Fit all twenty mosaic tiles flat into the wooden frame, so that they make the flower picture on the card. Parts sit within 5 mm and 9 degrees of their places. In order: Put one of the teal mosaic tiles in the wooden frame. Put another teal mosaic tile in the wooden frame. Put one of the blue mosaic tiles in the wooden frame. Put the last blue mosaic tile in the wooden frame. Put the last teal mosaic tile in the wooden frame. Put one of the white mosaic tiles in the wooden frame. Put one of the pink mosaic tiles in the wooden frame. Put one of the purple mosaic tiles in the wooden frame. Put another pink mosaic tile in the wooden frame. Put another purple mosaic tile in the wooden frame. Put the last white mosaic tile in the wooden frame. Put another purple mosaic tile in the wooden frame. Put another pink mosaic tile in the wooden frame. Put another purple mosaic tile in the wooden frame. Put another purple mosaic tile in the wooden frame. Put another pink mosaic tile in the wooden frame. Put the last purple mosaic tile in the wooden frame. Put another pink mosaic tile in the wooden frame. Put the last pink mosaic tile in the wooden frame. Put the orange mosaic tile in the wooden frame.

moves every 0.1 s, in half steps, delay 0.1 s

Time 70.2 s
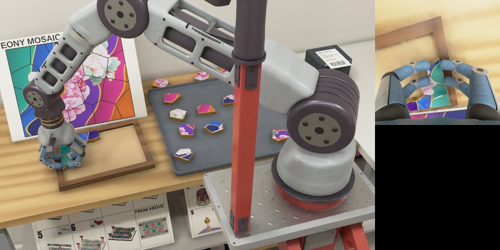C539 R409722483501600501400501492016t518480630i518512630m482520630r482477631e473593459

hold
Rt500498499i500502500m500502500r500498500
Rt500497500i500505500m500503500r500497500
Rt500494501i500511500m500506500r500494500
Rt500493501i500514500m500508500r500493500
Rm500505500r500495500
Ri500507500r500499500
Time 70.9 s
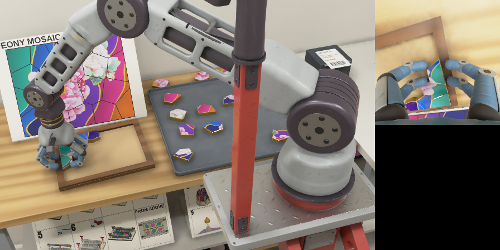C539 R409722483501600501400501492035t518473630i518524631m482527630r482470631e473593459

Rr500501500
Rr500502500
Rr500502500
R500498500
R500494500
R501490502
R509486507498502501500
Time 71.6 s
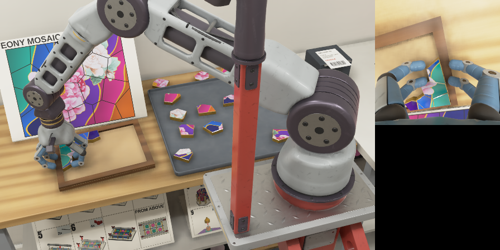C539 R409721483500600501400501492041t518471630i518528631m482528630r482471631e473592459

R524480516498506501500
R548474530500514500500
R574472544500520500500
R598474560500526500500
R613476571500530500500
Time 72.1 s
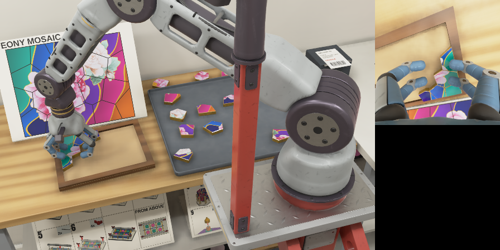C539 R418716489500600500400500501041t518471630i518528631m482528630r482471631e478585463

R621482574500532500500
R624490575500532500500
R625496577499532498500
R622500576501532497500
R622500576501532497500
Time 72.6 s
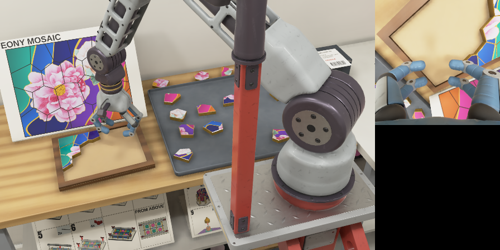C539 R449712508499600500404499528041t518471630i518528631m482528630r482471631e495573475

R622500576500532500500
R625500577500532500500
R624502575501532497500
R622500576501532497500
R622500576500532500500
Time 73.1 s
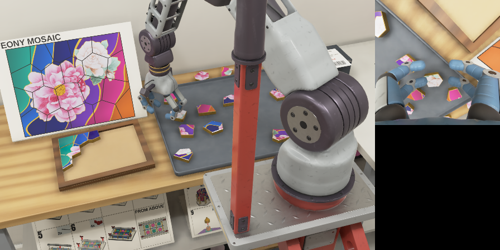C539 R480712527500600500416500554041t518471630i518528631m482528630r482471631e512568489

R622500576500532500500
R622500576501532497500
R622500576501532497500
R625500577502532499500
R624500575500532500500
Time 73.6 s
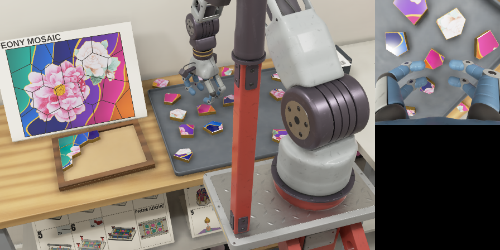C539 R512712547500600500435500576041t518471630i518528631m482528630r482471631e532569500

R622500576500532500500
R622500576501532497500
R624502575501532497500
R622506576502532499500
R622512576500532500500
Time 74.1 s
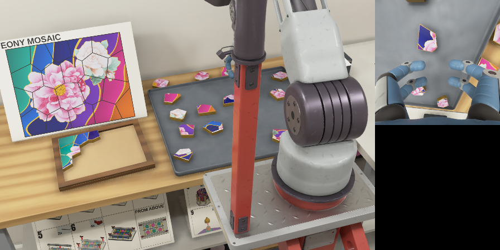C539 R544712566500600500459500591041t518471630i518528631m482528630r482471631e552573510

R619512573500532500500
R609514566501530497500
R587514554501522497500
R561514539502516499500
R536512524502510499500
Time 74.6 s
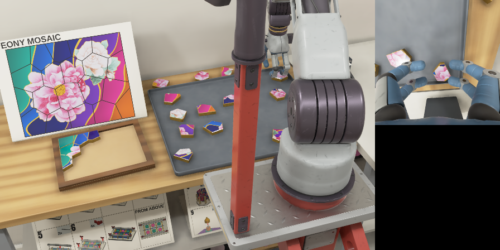C539 R572716584500600500484500599041t518471630i518528631m482528630r482471631e569585518

R516508511
R503506503
R500502500500500500500
hold
hold
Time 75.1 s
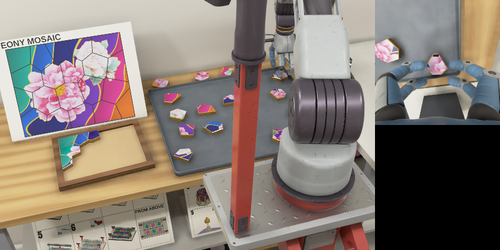C539 R577718587500600500488500599041t518471630i518528631m482528630r482471631e571588519

hold
R500510500
R497520499
R497528499
R500526500
R500520500
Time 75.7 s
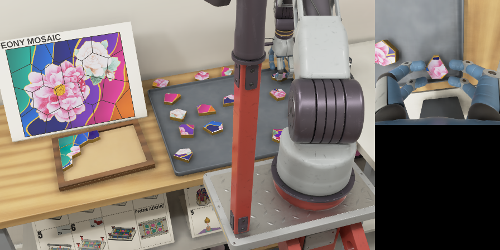C539 R576722587500600500488500599041t518471630i518528631m482528630r482471631e571590520

R500512500
hold
hold
hold
Rt500502500i500498500m500499500r500502500
Rt500505500i500495500m500495500r500505500
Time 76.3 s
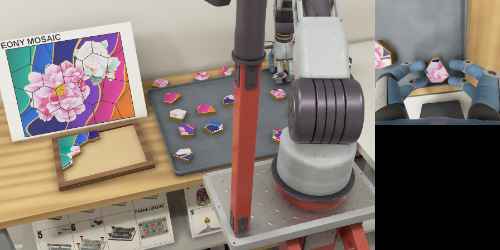C539 R577724587500600500488500599041t518471630i518528631m482528630r482471631e571592521

Rr500505500
Ri500495500m500495500r500505500
Rt500502500i500495500m500495500r500505500
Rt500502500i500495500m500495500r500505500
Rt500497500i500495500m500501500r500501500
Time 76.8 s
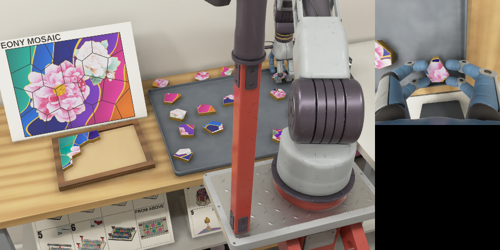C539 R577724587500600500488500599029t518476631i518522631m482523631r482477631e571592521

Ri500495500
Ri500495500m500500499r500499499
Ri500498500
Rt500504499i500497498m500496499r500504498
Rt500507498i500495497m500493498r500508497
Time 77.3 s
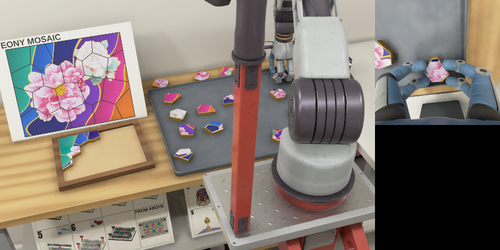C539 R577724587500600500488500599027t518474630i518517631m482523630r482477631e571592521

Rt500508498i500493496m500491497r500511496
Ri500492496
hold
Rm500491496
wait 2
R500496500
R500490500
R500482500
R497478499
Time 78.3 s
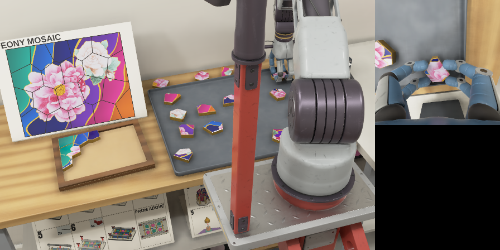C539 R577723587500600500488500599025t518476631i518517631m482523630r482478631e571592521

R491472493500504500500
R478472485500508500500
R462476473500514500500
R446480465500520500500
R433486457500524500500
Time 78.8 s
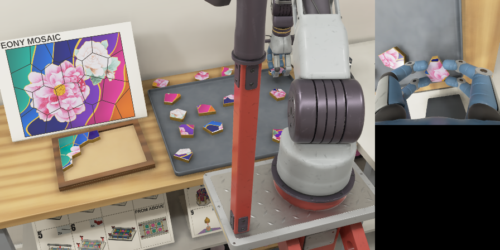C539 R572717584500600500494500600025t518476631i518517631m482523630r482478631e569585518

R427492451500526500500
R424498450498528501500
R424500450498528501500
R424500450500528500500
R423500448500528500500
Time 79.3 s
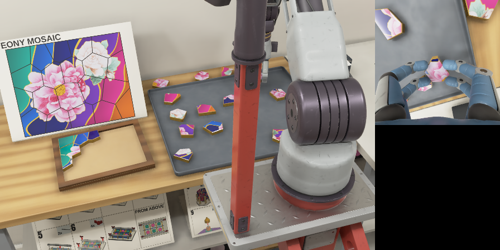C539 R554715572500600500517500598025t518476631i518517631m482523630r482478631e558577513

R422500451500530500500
R422502451498530501500
R422500451499528503500
R422500451501528502500
R421500453500528500500
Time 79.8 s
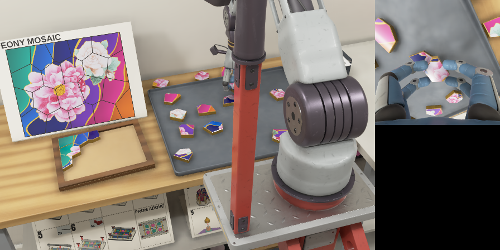C539 R534715559500600500542500591025t518476631i518517631m482523630r482478631e545573508

R421500453500528500500
R421500453498528501500
R421498453498528501500
R421500453500528500500
R421500453501528502500
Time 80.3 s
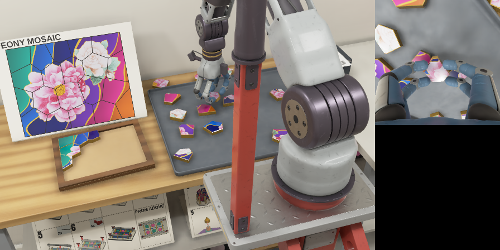C539 R514715547500600500564500577025t518476631i518517631m482523630r482478631e532570502

R421500453501528502500
R421500453498530501500
R419500454498530501500
R420502456500528500500
R420500456500528500500
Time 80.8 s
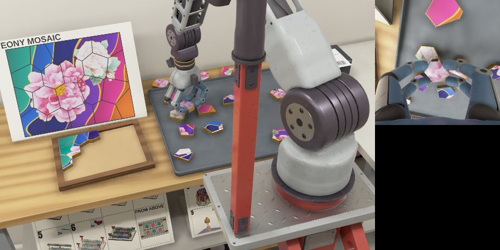C539 R493715535500600500581500558025t518476631i518517631m482523630r482478631e519570495

R420500456500528500500
R420500456498528501500
R420500456499528503500
R419498459501528502500
R418498457500528500500
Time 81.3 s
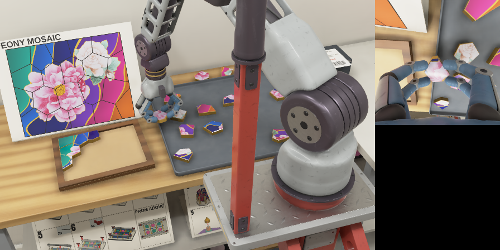C539 R473715524500600499593500536025t518476631i518517631m482523630r482478631e507571487

R418500457500528500500
R419500459500530500500
R417500460500530500500
R417502460499528503500
R419504459499528503500
